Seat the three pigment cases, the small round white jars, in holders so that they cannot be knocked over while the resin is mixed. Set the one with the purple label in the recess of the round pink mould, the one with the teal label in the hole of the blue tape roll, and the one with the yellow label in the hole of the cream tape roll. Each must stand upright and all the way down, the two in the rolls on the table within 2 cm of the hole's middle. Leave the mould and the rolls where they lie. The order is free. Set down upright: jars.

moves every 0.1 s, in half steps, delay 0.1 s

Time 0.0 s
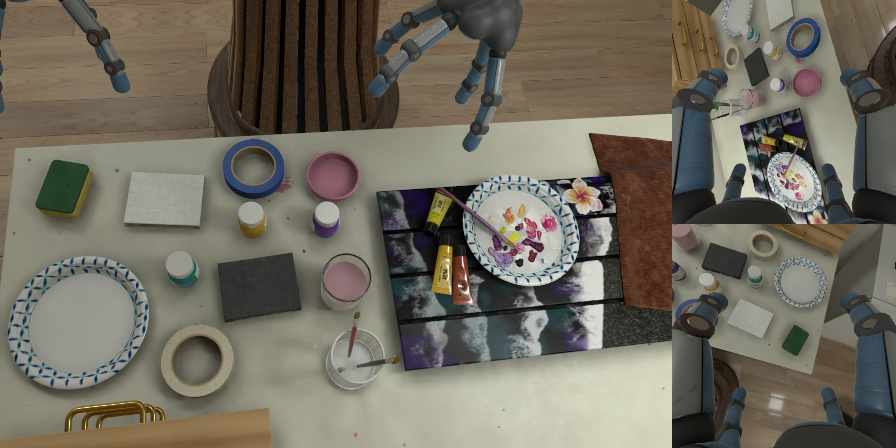C568 R416669366509583445406526524195t500390679i609500679m500609679r391500679e470630487 L551666368460582460446514583196t500610679i610500679m500390679r390500679e573632497

R500498502 L500498502
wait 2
Re498512498 L502498502e501510496
R502498502e496520497 Le499518494
Re495524495 Le500522492
R500496502e495524495 Le500524492
Re493530493 Le500528490
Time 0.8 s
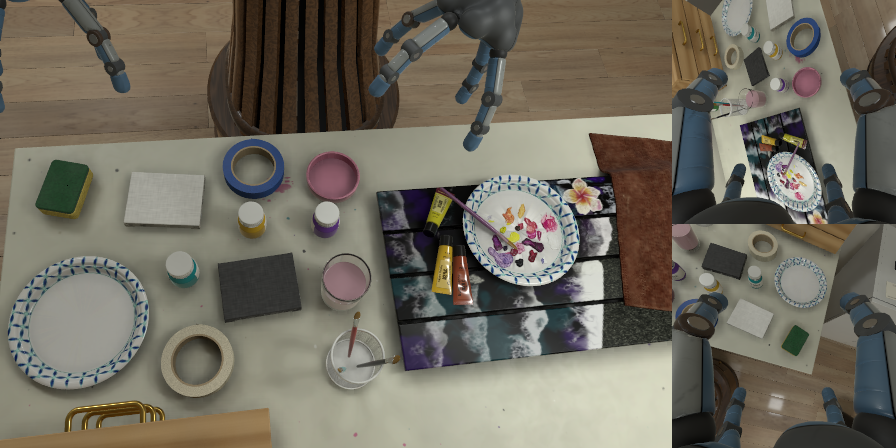C568 R416668366509583445406526524195t500390679i609500679m500609679r391500679e470633486 L551666368460582459446514583196t500610679i610500679m500390679r390500679e573635497

Re491534492 Le500532488
Re492538490 Le501536486
Re490540488 L500496502e501538484
Re488542488 Le501540482
Re486544487 Le500542480
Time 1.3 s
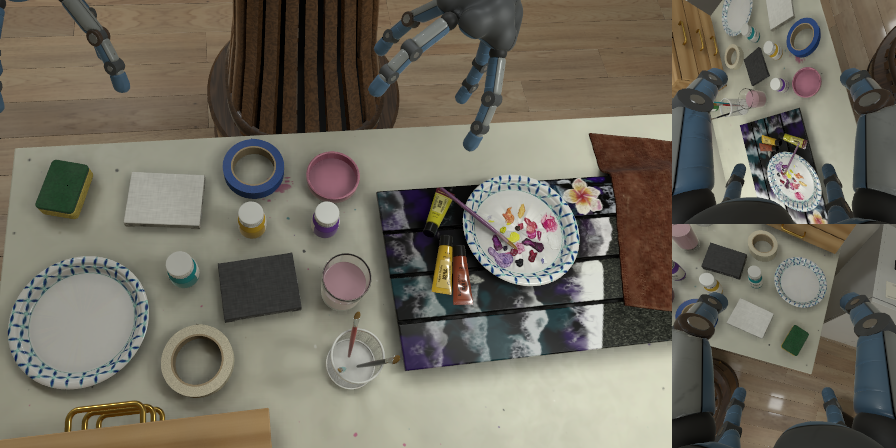C568 R416668366509583445406526524195t500390679i609500679m500609679r391500679e468642484 L551666368460582459446515583196t500610679i610500679m500390679r390500679e573644494

Re485544485 Le500542478
Re485544485 Le500542478
Re485544483 Le500540478
Re483544482 Le501540476
Re483544481 Le501540474
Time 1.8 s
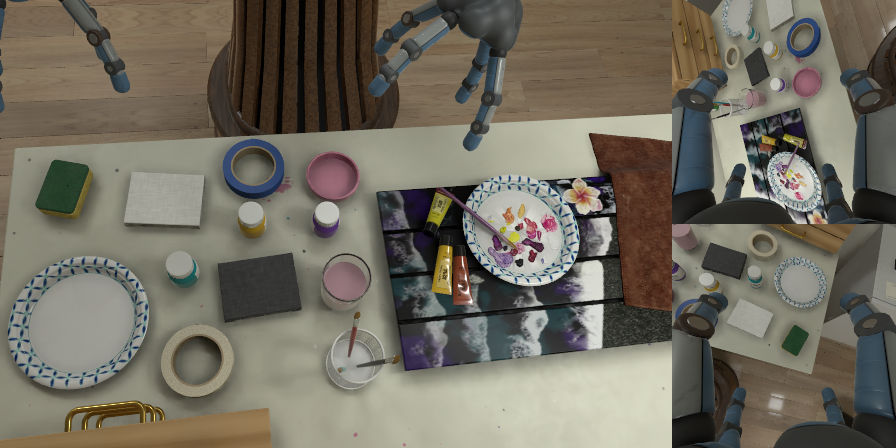C568 R416668366509583445406526524195t500390679i609500679m500609679r391500679e464655481 L551666368460582459446515583196t500610679i610500679m500390679r390500679e573656489

Re481544480 Le499540473
Re479544480 L500500502e499540473
Re480544478 Le501540472
Re478544477 Le502540470
Re480538478 Le499536471
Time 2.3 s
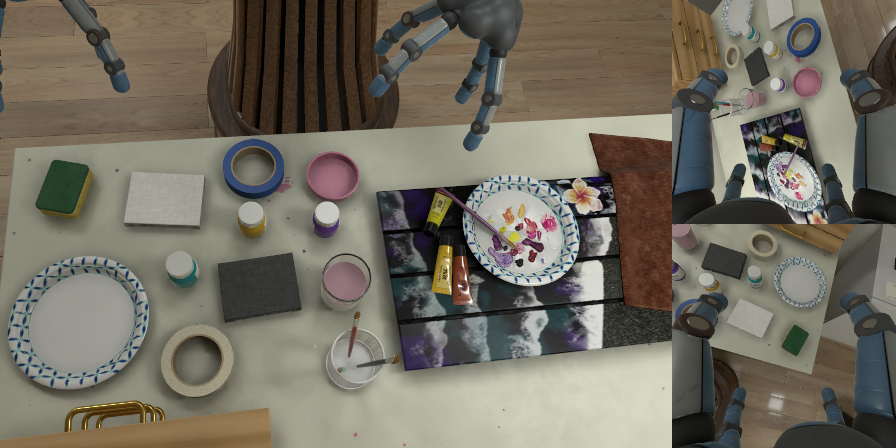C568 R416668366509583445406526524195t500390679i609500679m500609679r391500679e460666476 L551666368460582459446515583196t500610679i610500679m500390679r390500679e573667482

Re483530482 Le499528475
Re485524485 Le500522480
R502500502e488520488 Le501518484
Re492516490 L500502502
R502500502
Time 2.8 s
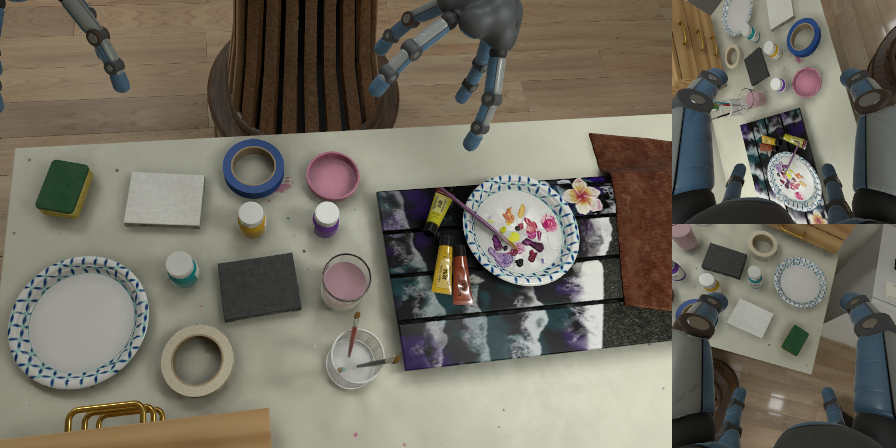C568 R416668366509583445406526524195t500390679i609500679m500609679r391500679e455675472 L551666368460582459446515583196t500610679i610500679m500390679r390500679e573674476

L502500502
hold
hold
L500502502t500499500i499500500m500501500r501500500
L491510496494500499500t500494500i494500500m500506500r506500500
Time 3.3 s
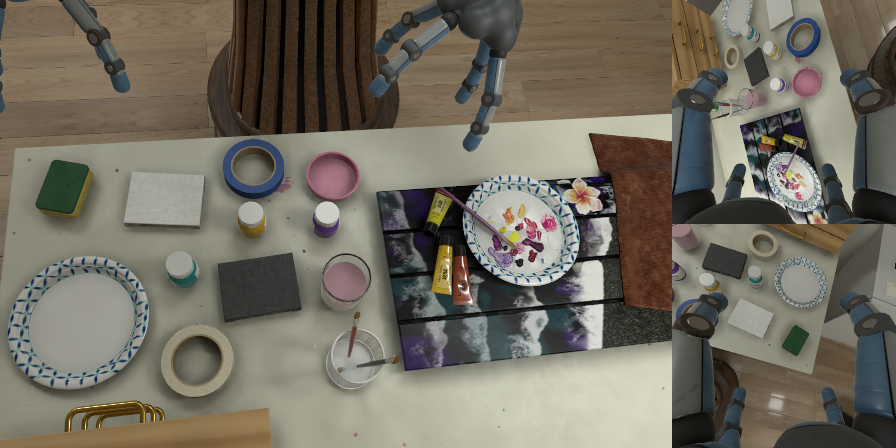C568 R416668366509583445406526524195t500390679i609500679m500609679r391500679e455676471 L551666368460582460446514583196t500610679i610500679m500390679r390500679e573675476

L480524488488498498500t500488500i488500500m500512500r512500500
L465540479483498495500t500489500i488500500m500512500r512500500
L454552473477498494500t500491500i489500500m500511500r511500500
L447562469473496493500t500494500i489500500m500511500r511500500
L443566467471496492500t500495500i489500500m500511500r511500500e504502564
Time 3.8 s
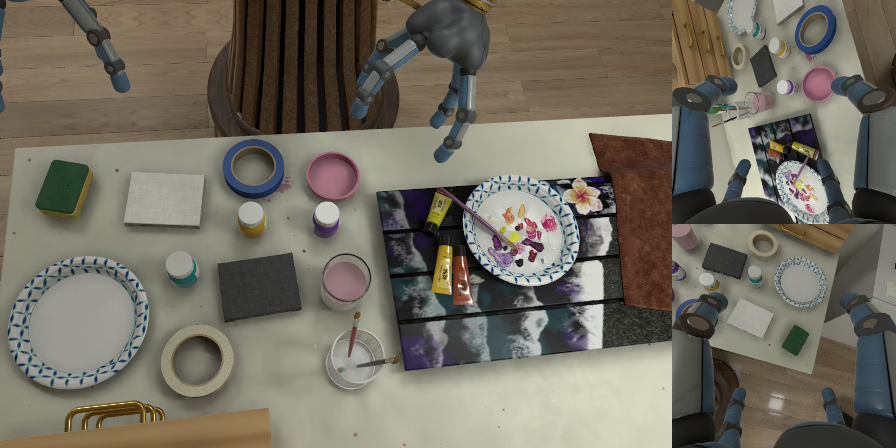C568 R416669366509583445406526524195t500390679i609500679m500609679r391500679e455676471 L543676361464577448446528579170t500595679i594500679m500406679r406500679e572676485

L442566464469496492500t500495500i489500500m500511500r511500500
L442566464469496492500t500493500i489500500m500511500r511500500
L445562467471496492500t500492500i489500500m500511500r511500500
L450556472475496493500t500491500i488500500m500512500r512500500
L463542481480498496500t500491500i488500500m500512500r512500500
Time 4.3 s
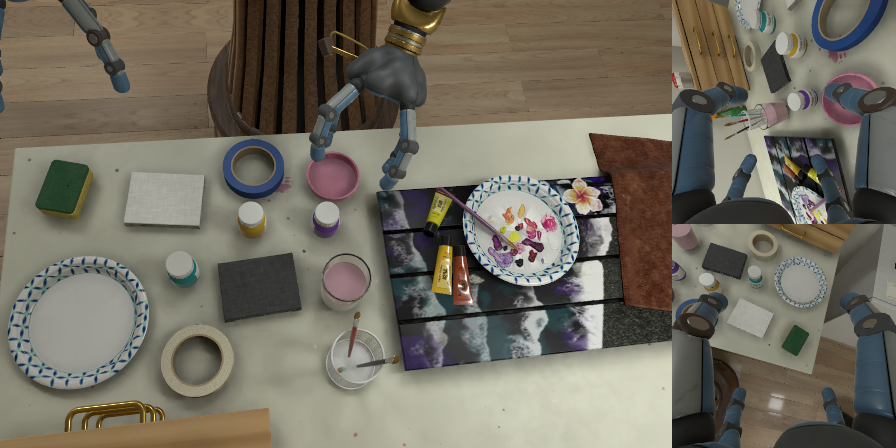C568 R416669366509583445406526524195t500390679i609500679m500609679r391500679e455676471 L527694351471564429446551567143t500585679i577500679m500423679r423500679e572676498

L476526487486500497500t500491500i488500500m500512500r512500500
L489512496492500498500t500491500i490500500m500510500r510500500
L498504500t500491500i495500500m500505500r505500500
Lt500490500i497500500m500503500r503500500
Lt500499500
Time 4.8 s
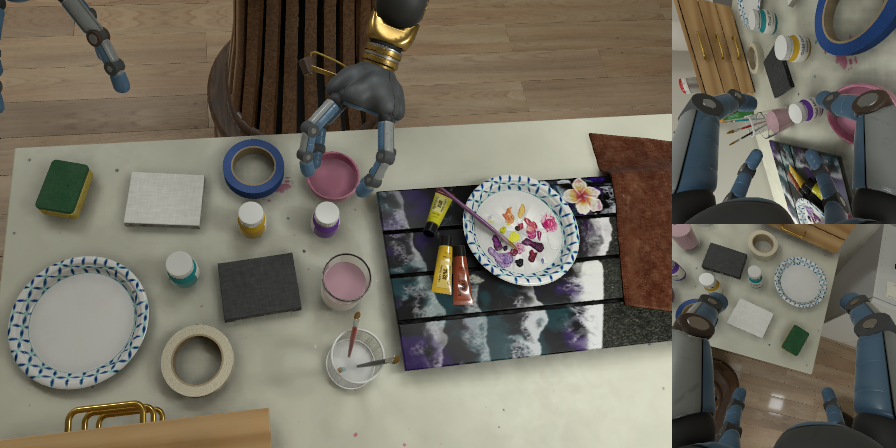C568 R416669366509583445406526524195t500390679i609500679m500609679r391500679e455676471 L522699348473558423447558562115t500571679i563500679m500437679r437500679e572675500

Lt500494499i488500498m500512498r512500498
Lt500497500i499500500m500501500r501500500
L502498502t500495500
L504496503t500497500
hold
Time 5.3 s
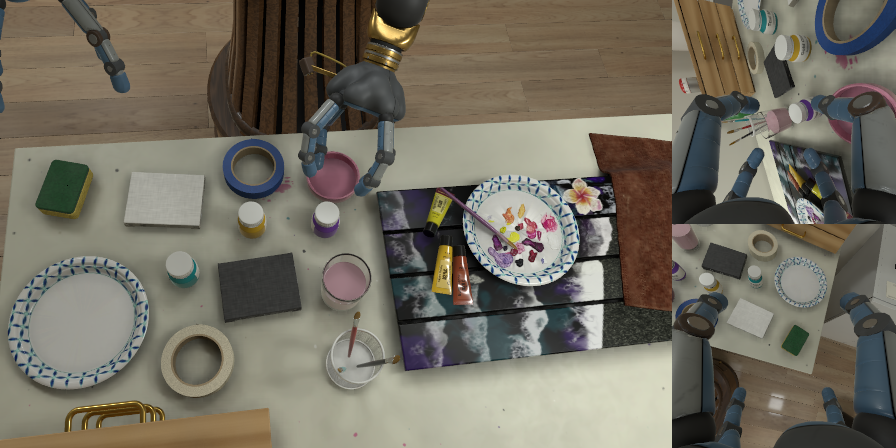C568 R416669366509583445406526524195t500390679i609500679m500609679r391500679e455676471 L522699348473558423447557562105t500564679i560500679m500440679r440500679e572675500

hold
Lt500499500
hold
L498510489
L490530469
L484546454
L483550450
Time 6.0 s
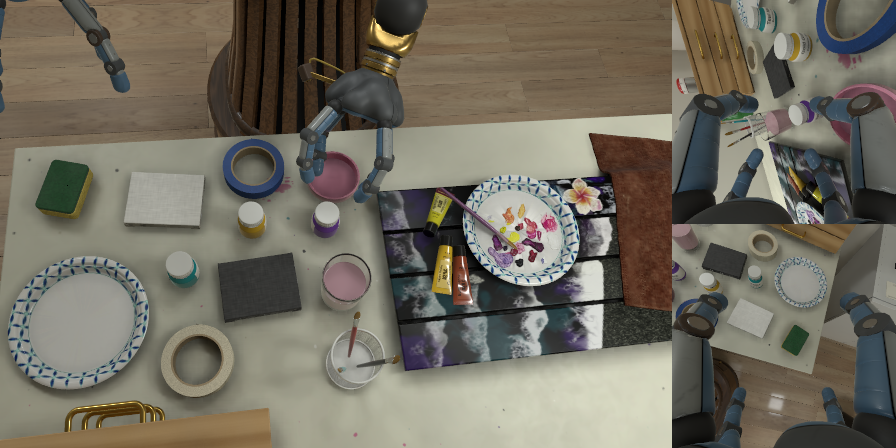C568 R416669366509583445406526524195t500390679i609500679m500609679r391500679e455676471 L521701344473558423447558562104t500562679i561500679m500439679r439500679e572676497

L486540457
L489526471
L494514487
L498504498
hold
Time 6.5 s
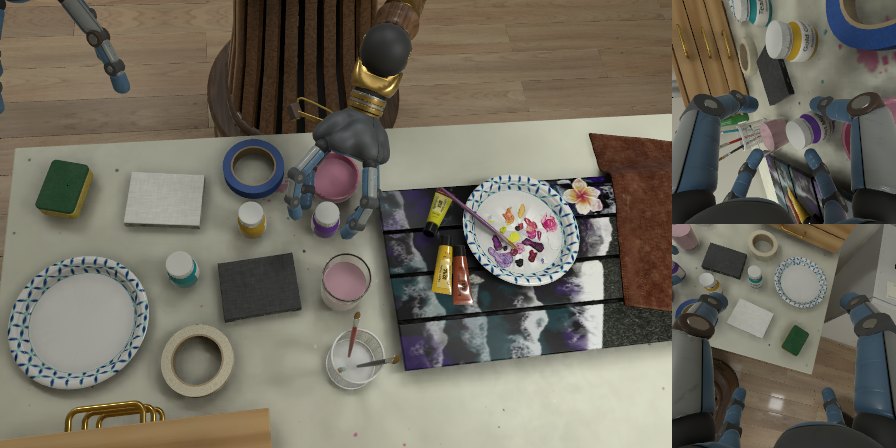C568 R416669366509583445406526524195t500390679i609500679m500609679r391500679e455676471 L518711334473558423447558562104t500562679i562500679m500439679r439500679e570676487

hold
hold
Lt500495500i494500500m500506500r506500500
Lt500489500i489500500m500511500r512500500
Lt500488500i488500500m500512500r512500500
Lt500488500i487500500m500513500r513500500
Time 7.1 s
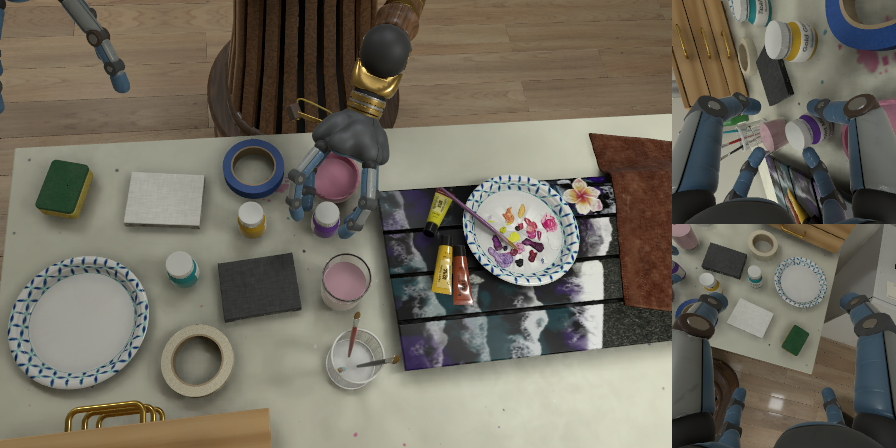C568 R416669366509583445406526524195t500390679i609500679m500609679r391500679e455676471 L518711334473558423447557562089t500554679i555500679m500445679r446500679e570676487

Lt500488500i487500500m500513500r513500500
Lt500488500i487500500m500513500r513500500
Lt500488500i487500500m500513500r513500500
Lt500498500i497500499m500503499r503500499
Lt500498498i496500497m500504497r507501496
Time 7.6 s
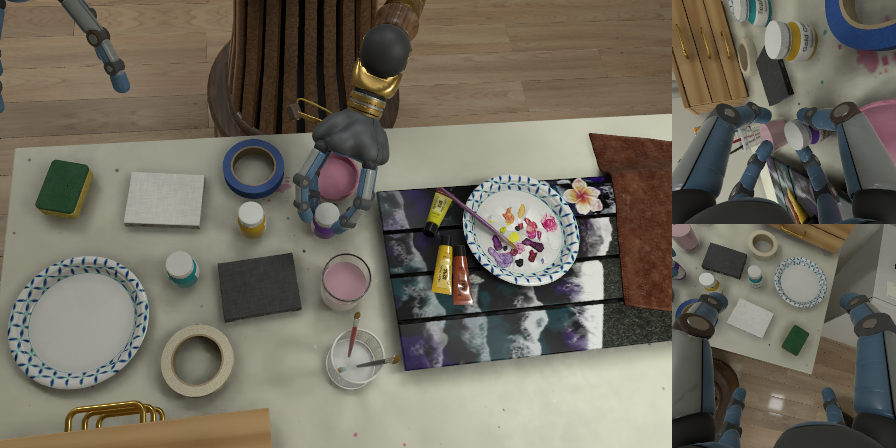C568 R416669366509583445406526524195t500390679i609500679m500609679r391500679e455676471 L518712334473558423447557562055t500538680i536500679m500464679r461498680e570676487

Lt500498497i497500497m500503497r507503496
L501490504t500493498i493500498m500507498r509503497
L502478509t500492498m500505499
L503460517
L505442529500502500500t500494498i499500500r508505498
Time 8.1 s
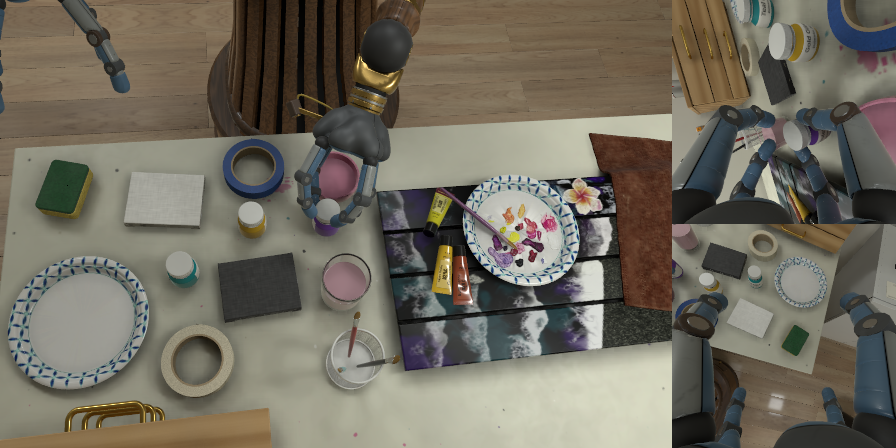C568 R416669366509583445406526524195t500390679i609500679m500609679r391500679e455676471 L518708335473558423447557562048t500537679i530500676m500470676r463497678e570676488

L507440548502502498500
L510454567502502498500
L510480577502504498500
L510508573502504500500
L509524559502502500500
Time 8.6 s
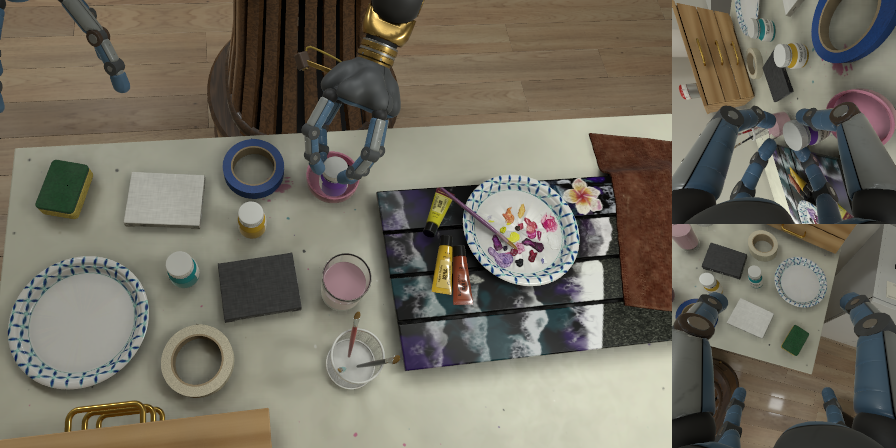C568 R416669366509583445406526524195t500390679i609500679m500609679r391500679e455676471 L520698351471560425450557565047t500537679i529500676m500470676r463497679e572675499

L505526538
L502518521
hold
hold
hold
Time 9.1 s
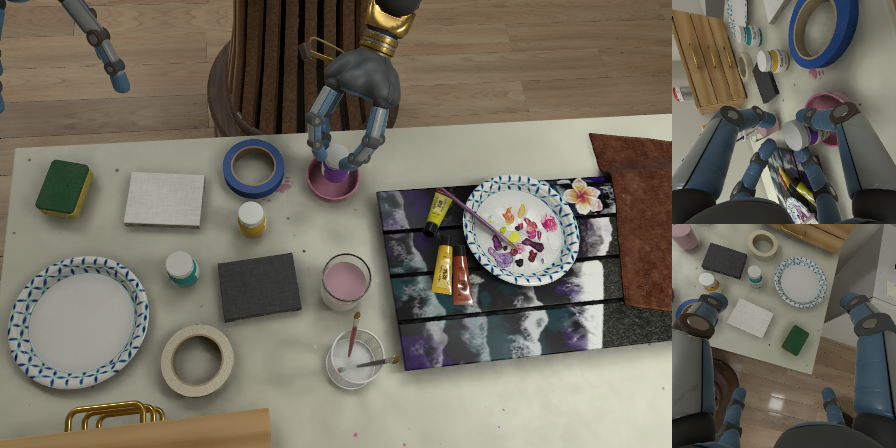C568 R416669366509583445406526524195t500390679i609500679m500609679r391500679e455676471 L521703358471560426450556566047t500537679i529500676m500470676r463497679e574674509

L502512502r508507497
L499528504
L499532504
L502528502
L502520502
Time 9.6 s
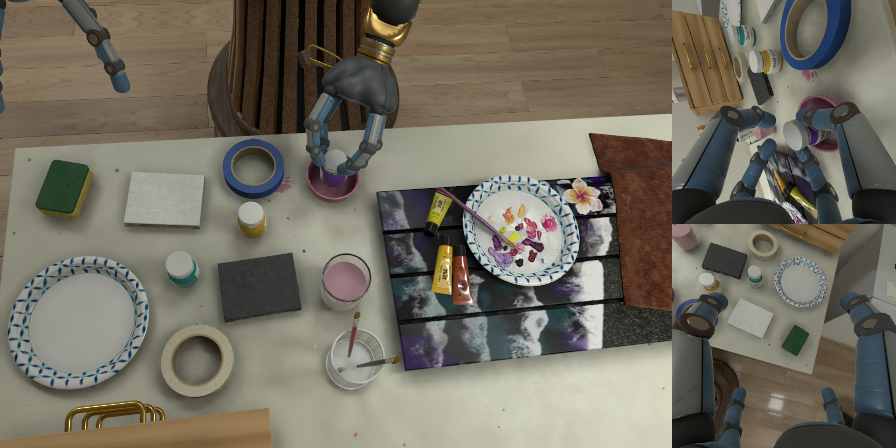C568 R416669366509583445406526524195t500390679i609500679m500609679r391500679e455676471 L521709358471560426450556566047t500537679i529500676m500470676r463498679e574674509

L502514502
hold
hold
hold
L500502500502500498500t500497499r506504498
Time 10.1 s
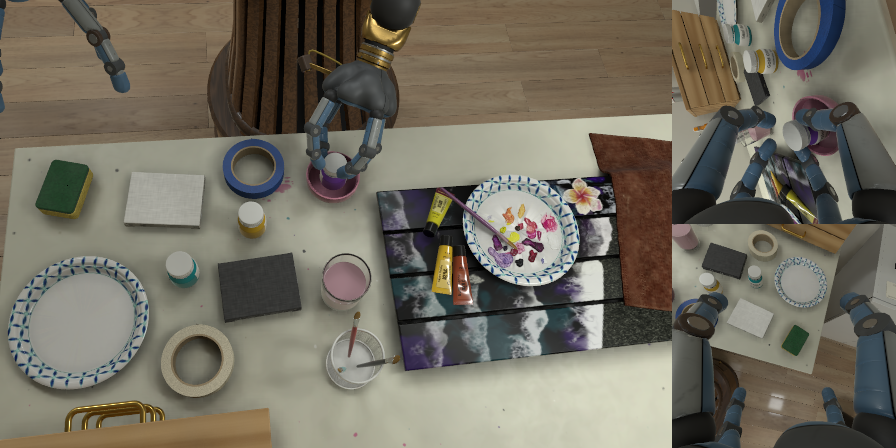C568 R416669366509583445406526524195t500390679i609500679m500609679r391500679e455676471 L521711358471560426450556566047t500537678i529500676m500470676r463498679e574674509

L500502500507500497500t500499499r502502499
L500500500507500497500t500501500m500499500r499500500
L500498500507500497500t500502500i502500500m500498500r499501500
L500494500t500503501i503500500m500497500r498501500
L500490500t500504500i504500500m500497500
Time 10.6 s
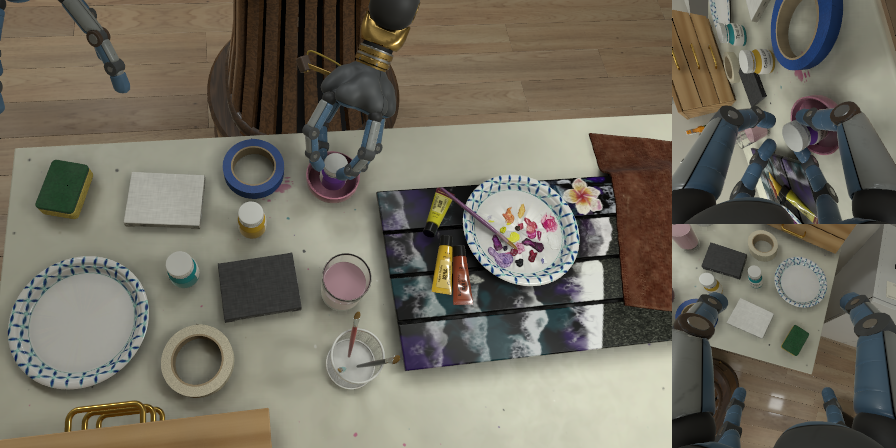C568 R416669366509583445406526524195t500390679i609500679m500609679r391500679e455676471 L521711358472565429451554568049t500537678i530500676m500469676r461496679e573674507

L500484500t500507501i508500501m500492501r494502500
L500476498t500511500i515500502m500485502r489502499
L500470498t500515500i520500502m500480502r485502499
L497466495t500517500i522500502m500478502r483502500
L485458483498496502500i517500501m500484501r487501500
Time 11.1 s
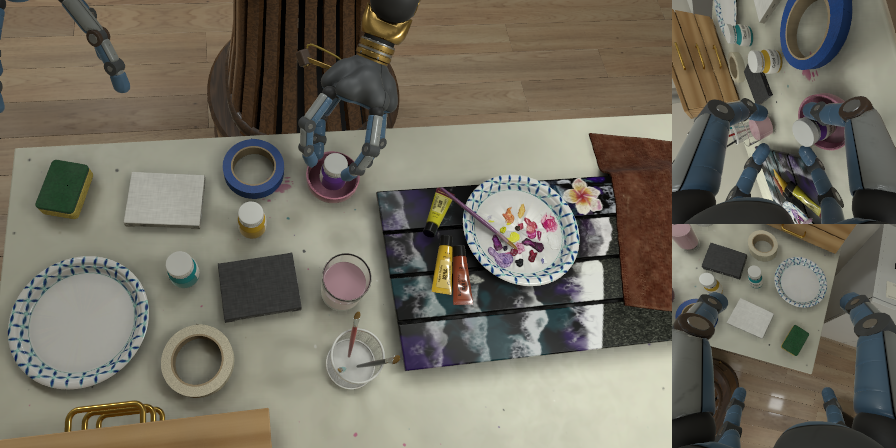C568 R416669366509583445406526524195t500390679i609500679m500609679r391500679e455676471 L520706357472565429451554569081t500553679i548500678m500452678r448499679e573675505

L470454466494490501500
L454468451492488500500m500495500
L439486446491486502500
L424496461491484502500
L414500483491484502500
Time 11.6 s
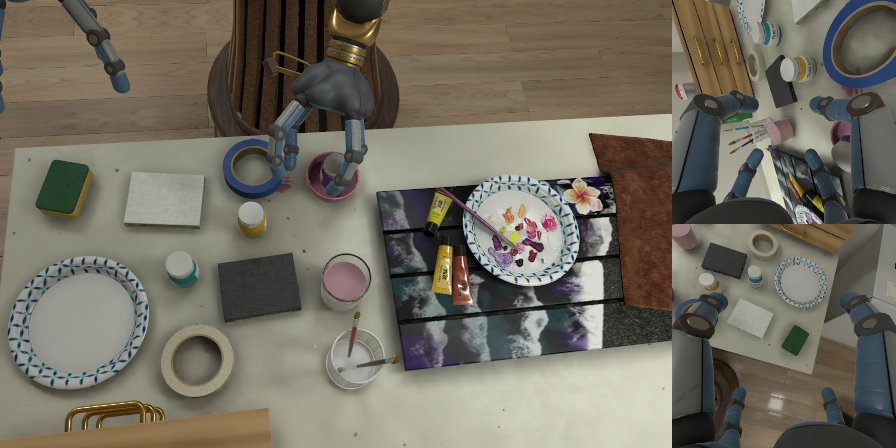C568 R416669366509583445406526524195t500390679i609500679m500609679r391500679e455676471 L508698345479560423443557560103t500562679i561500679m500439679r438500679e570676493

L416500504491486502500
L426500516491488502500
L446502518493492503500
L465500512496496501500
R502498500 L484500507
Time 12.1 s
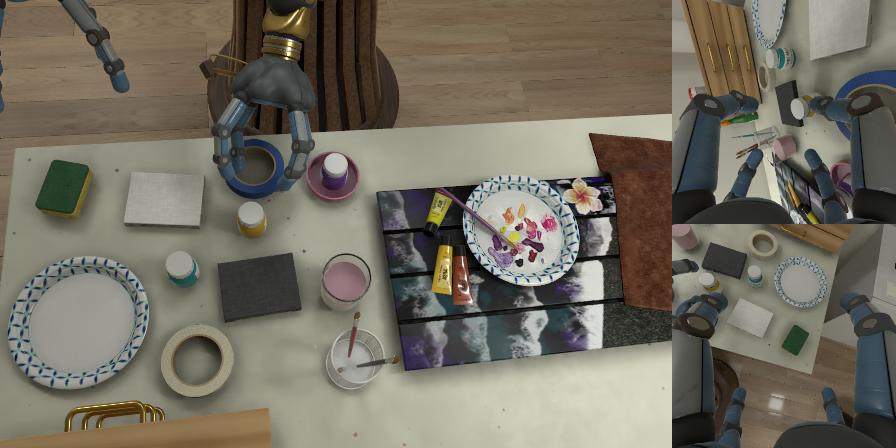C568 R416669366509583445406526524195t500390679i609500679m500609679r391500679e455676471 L489698346487554417436559549104t500562679i561500679m500438679r438500679e566676483

L497500504
hold
hold
L498520479
L495540454
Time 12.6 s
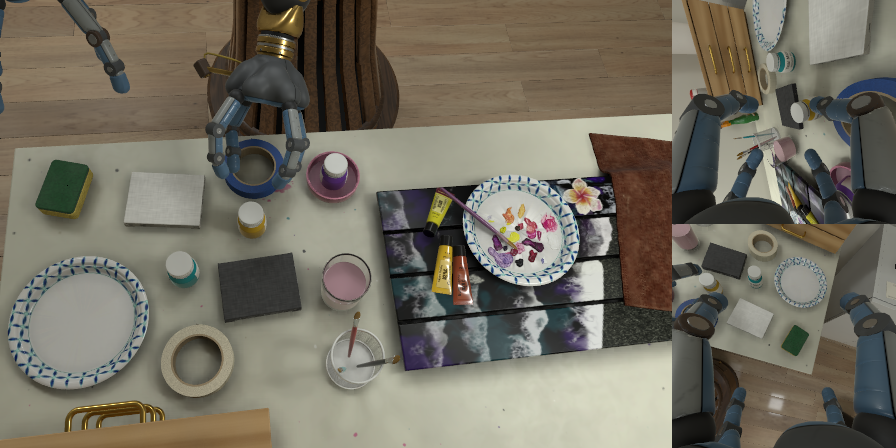C568 R416669366509583445406526524195t500390679i609500679m500609679r391500679e455676471 L488699346487554417436560549104t500562679i561500679m500438679r438500679e566676482

L494548444
L495546450
L497534463
L498518477
L500508492
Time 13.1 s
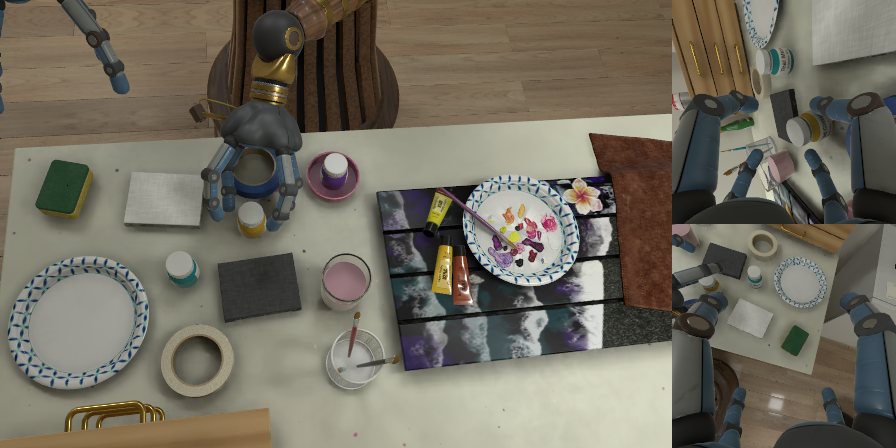C568 R416669365509583445406526524195t500390679i609500679m500609679r391500679e455676471 L486711333488554417436560548104t500562679i561500679m500438679r438500679e563675471

hold
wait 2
Lt500497500i497500500m500503500r503500500
L500498502500498500500t500492500i492500500m500508500r508500500
Lt500488500i488500500m500512500r512500500
Lt500488500i488500500m500512500r512500500
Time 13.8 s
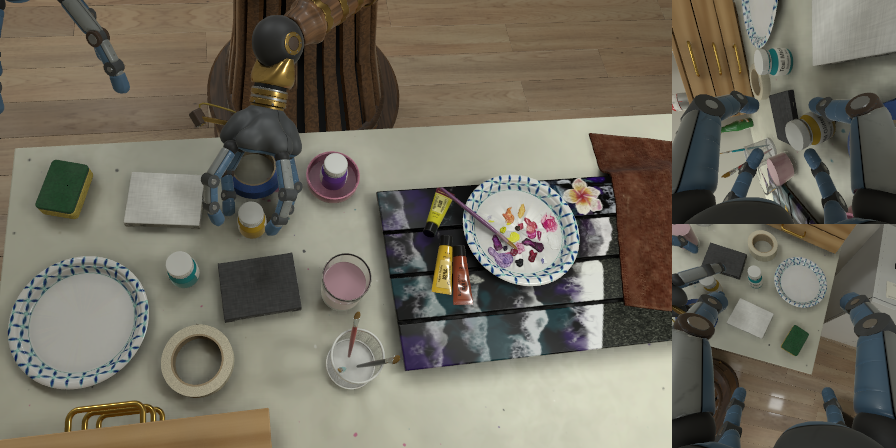C568 R416669366509583445406526524195t500390679i609500679m500609679r391500679e455676471 L486712332488554417436560548098t500559679i559500679m500441679r441500679e562674470

Lt500488500i488500500m500512500r512500500
Lt500488500i488500500m500512500r512500500
Lt500488500i488500500m500512500r512500500
Lt500489500i488500500m500512500r512500500
Lt500497499i496500499m500503499r504500499
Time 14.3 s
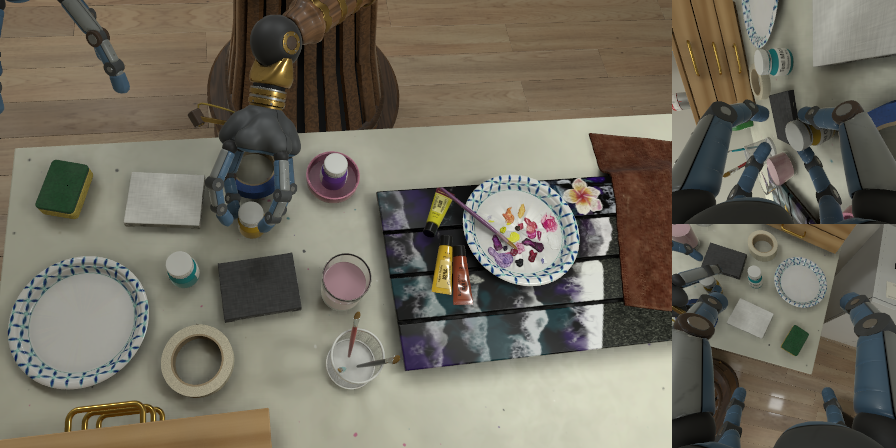C568 R416669366509583445406526524195t500390679i609500679m500609679r391500679e455676471 L486711332488554417436560548060t500539679i540500679m500459679r459500679e562674470

Lt500496497i495500497m500505497r507501496
L502494500i497500497r507503496
L501482496t500493498i494500498m500506498r509503497
L498466489500502500500
L493448474500506500500t500494499i497500500
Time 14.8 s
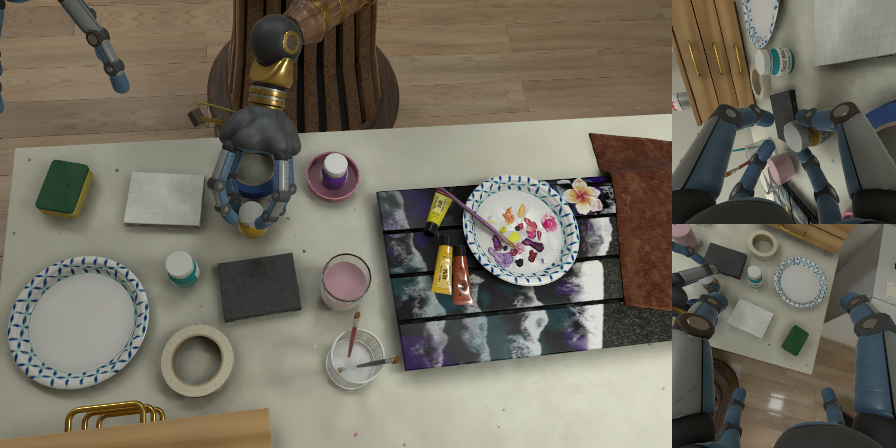C568 R416669366509583445406526524195t500390679i609500679m500609679r391500679e455676471 L486710332488554417436560548049t500536678i532500676m500468676r462498678e562674469

L490438455502508500500m500501500
L484446434502512500500
L479464419502514500500
L477482408502514500500r509505497
L475492406502516500500
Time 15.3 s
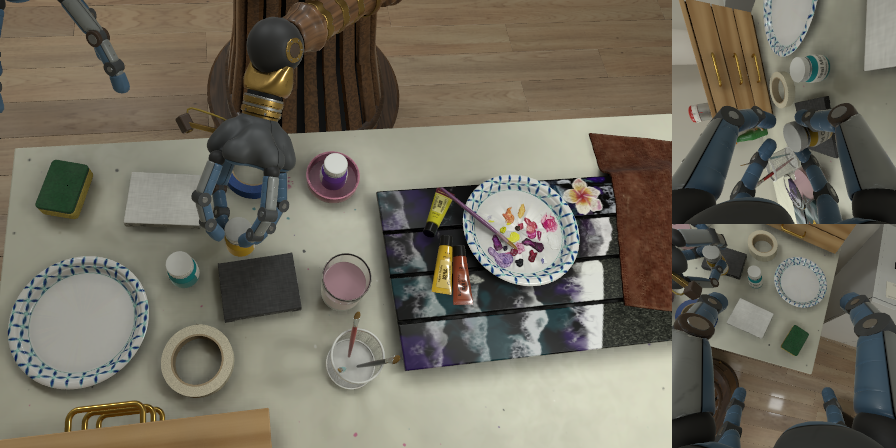C568 R416669366509583445406526524195t500390679i609500679m500609679r391500679e455676471 L481698317481555419440559554045t500535679i529500676m500470676r462497679e559671455

L477496408502516500500
L477496408500516500500
L477498408502516500500
L478504410502514500500
L479512417502514500500
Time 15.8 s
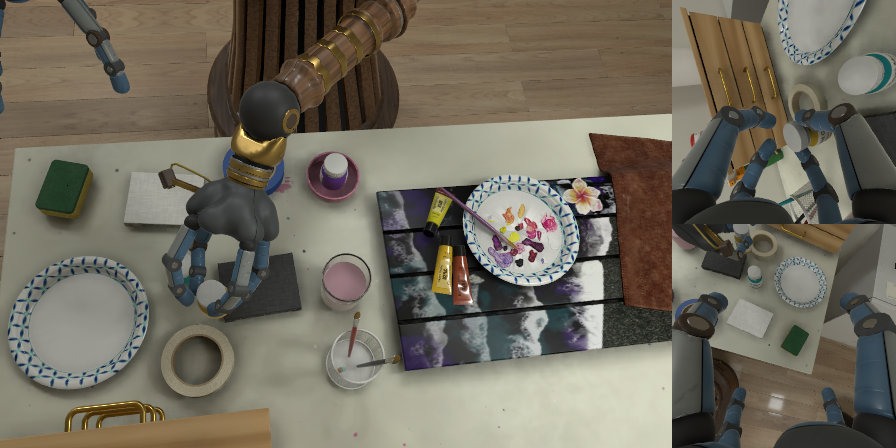C568 R416669366509583445406526524195t500390679i609500679m500609679r391500679e455676471 L473697291470557423449559563045t500535679i529500676m500470676r463497679e554659430

L481520427502512500500t500494498i499500500r508506498
L489520449
L495518473
L498512491
hold
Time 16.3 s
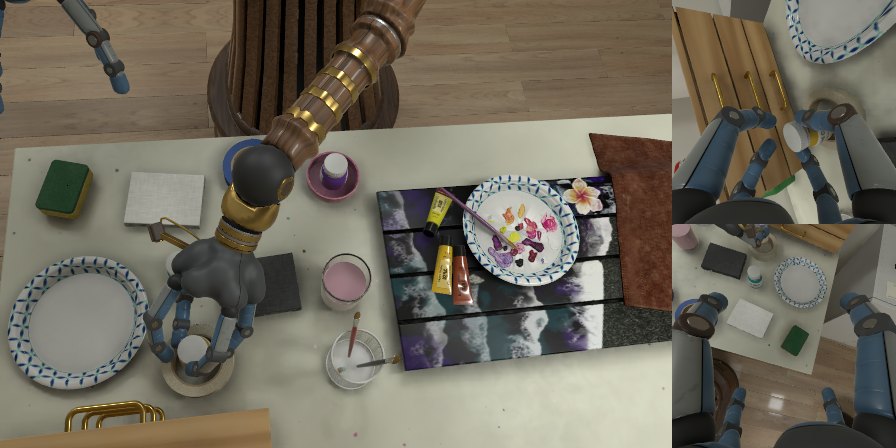C568 R416669365509583445406526524195t500390679i609500679m500609679r391500679e455676471 L468702273465557426454558567045t500535679i528500676m500470676r462497679e548645413

Lm500501501r510506497
L504498503
hold
L502498502
L501500504
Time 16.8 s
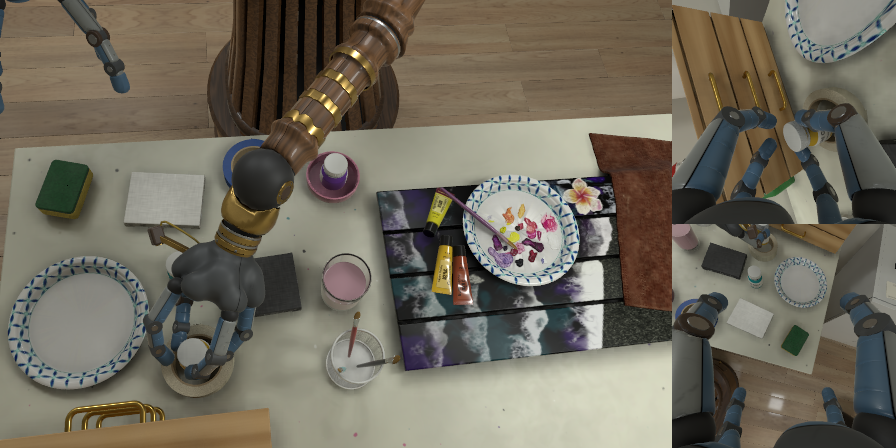C568 R416669366509583445406526524195t500390679i609500679m500609679r391500679e455676471 L468703273464557426454558567044t500535679i528500676m500471677r462497679e548644412

L500514502
L500530502
L500534502
L500530502
L502520502
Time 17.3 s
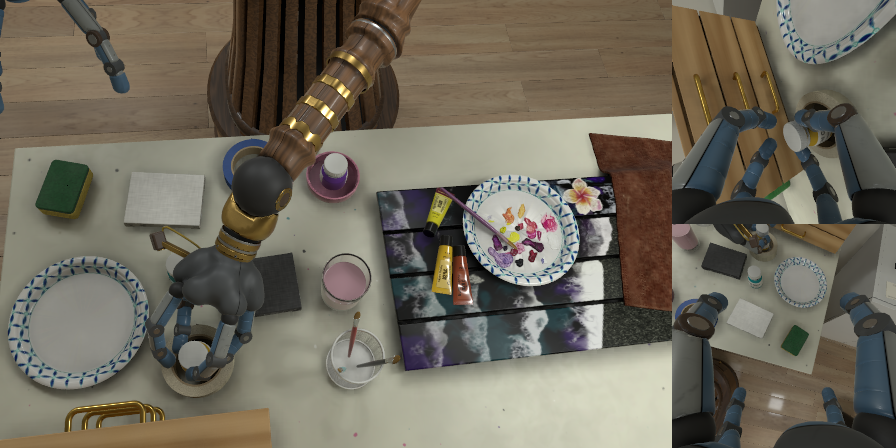C568 R416669366509583445406526524195t500390679i609500679m500609679r391500679e455676471 L468709273464557426454558567044t500535679i528500676m500471677r462497680e545642411

L501512504
L501504504
hold
Lt500494498i499500500m500501499r510507496
hold
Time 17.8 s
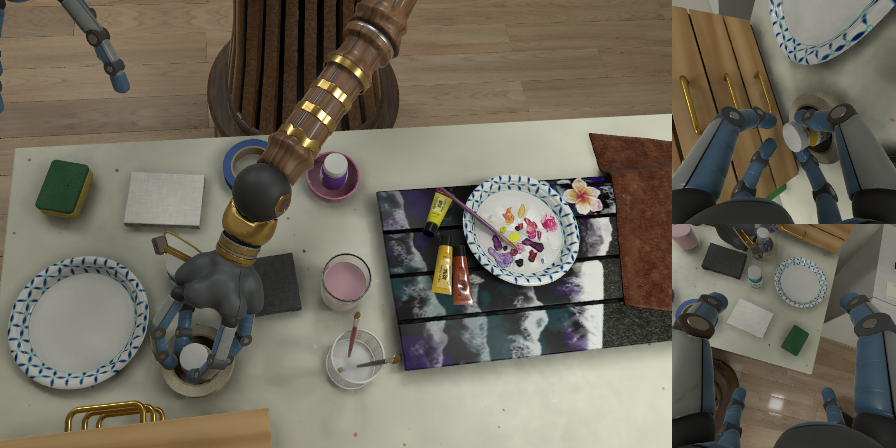C568 R416669366509583445406526524195t500390679i609500679m500609679r391500679e455676471 L467712273464557426454558567043t500534679i528500676m500471677r463496679e544641411

Lt500495499r507504498
L502500502502500498500t500499500m500500501r502502500
L502498502505500497500t500501500i501500500m500498501r499500500
L502498500507500497500t500502500i502500500m500497501r499501500
L502496500507500497500t500503500i504500500m500497500r498502500
L502494500t500504500i504500500m500497500r497502500
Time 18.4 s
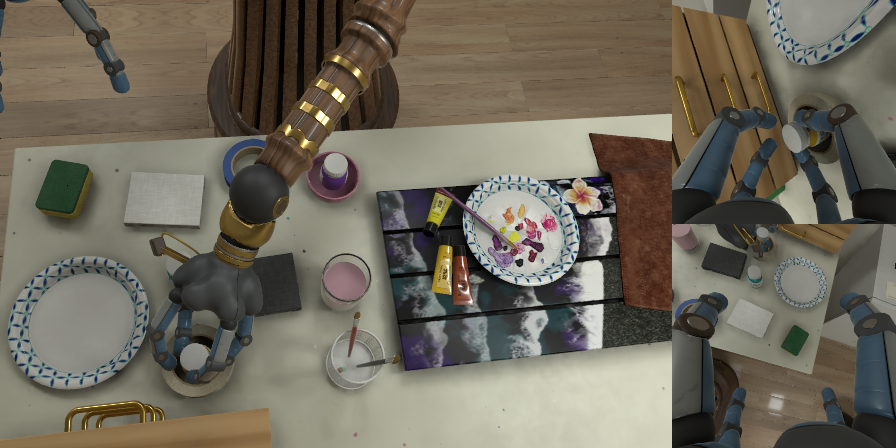C568 R416669366509583445406526524195t500390679i609500679m500609679r391500679e455676471 L467712272465561428455556569045t500535679i528500676m500470677r461495680e543639409

L502490500t500507500i508500501m500493501r494502500
L500482502t500513500i514500502m500486501r488503499
L502474502t500516499i519500502m500481501r486503499
L506470513t500516500i521500502m500479501r484502500
L511466527t500513500i519500501m500481501r486501500
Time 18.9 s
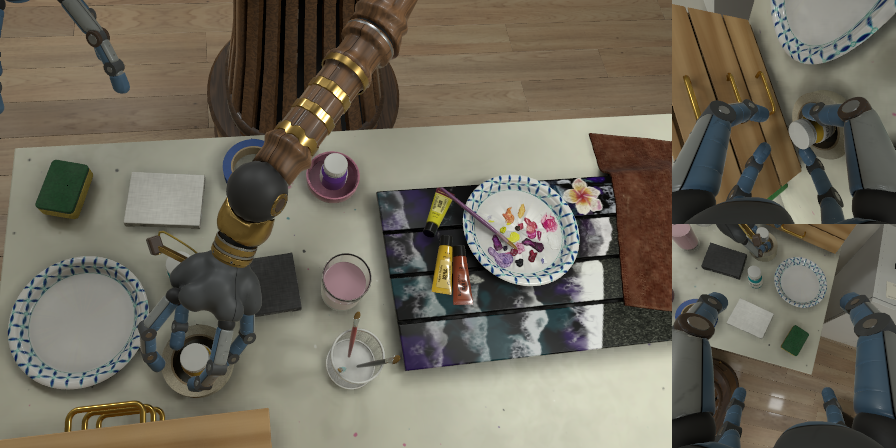C568 R416669366509583445406526524195t500390679i609500679m500609679r391500679e455676471 L467709272466562429455556570078t500551679i545500678m500454678r449499679e544639409

L518458542498502502500r492501500
L520452557496504501500i507500500
L515456572496506501500
L505466589495508503500
L495480601495508503500e532556577
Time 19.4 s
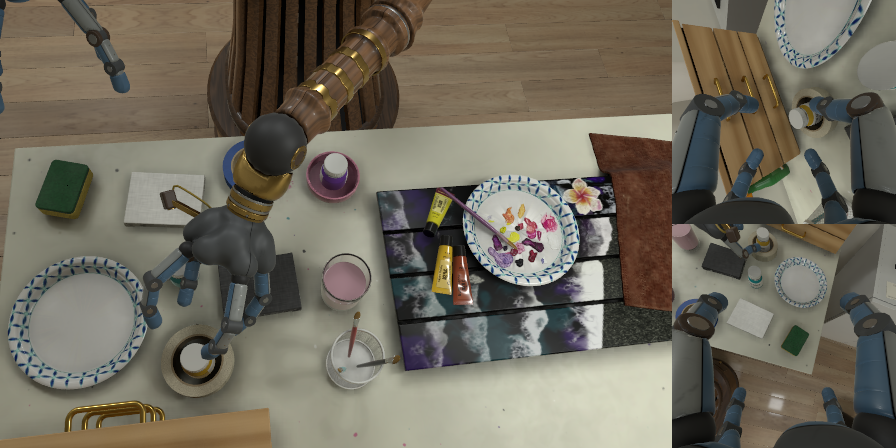C568 R416669366509583445406526524195t500390679i609500679m500609679r391500679e455676471 L471698287463560429457557570103t500561679i561500679m500439679r439500679e554654422

L486496605495508503500e525550580
L480506604495508503500e515542580
L481510600495506503500e512536578
L484508584496506501500
L488506561496504501500
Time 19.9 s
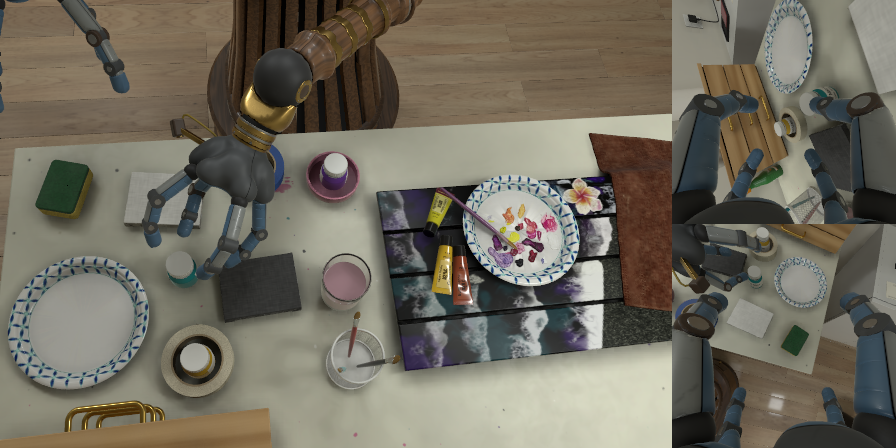C568 R416669366509583445406526524195t500390679i609500679m500609679r391500679e455676471 L467698315457556430461558571103t500561679i561500679m500439679r439500679e561667445

L493502535498502502500
hold
hold
hold
hold
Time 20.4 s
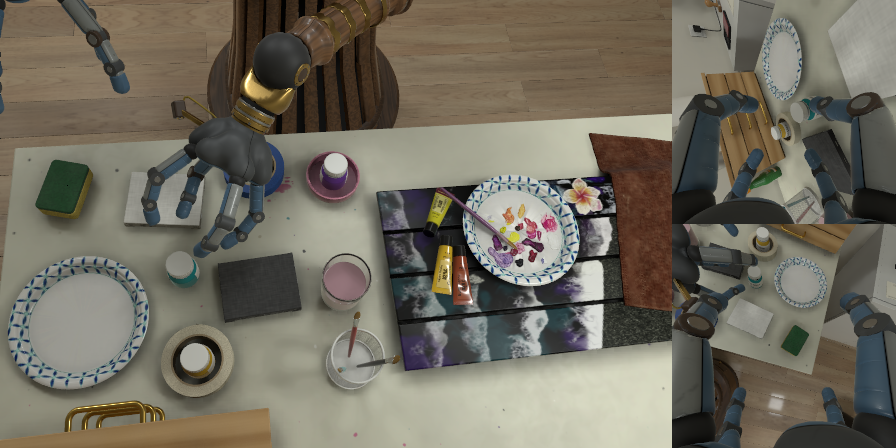C568 R416669366509583445406526524195t500390679i609500679m500609679r391500679e455676471 L466698321455555430461559571103t500561679i561500679m500439679r439500679e562670452

L489518484
L477540463
L472548454
L474546456
L479534470
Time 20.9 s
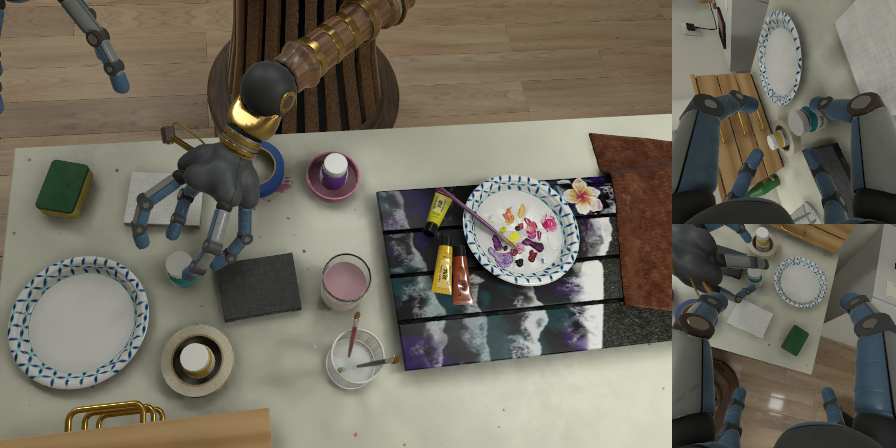C568 R416669366509583445406526524195t500390679i609500679m500609679r391500679e455676471 L460707313455555429461559571103t500561679i561500679m500439679r439500679e559667445

L489518482
L497506493
hold
hold
hold
Lt500494500i494500500m500505500r506500500
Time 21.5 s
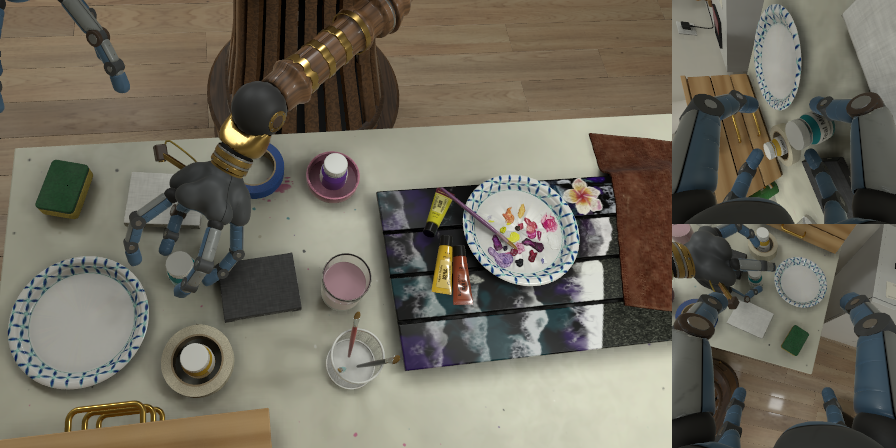C568 R416669366509583445406526524195t500390679i609500679m500609679r391500679e455676471 L458711309455555430461559571103t500561679i561500679m500439679r439500679e556664439

Lt500489500i489500500m500511500r511500500
Lt500488500i488500500m500512500r512500500
Lt500488500i488500500m500512500r512500500
Lt500488500i488500500m500512500r512500500
Lt500488500i488500500m500512500r512500500
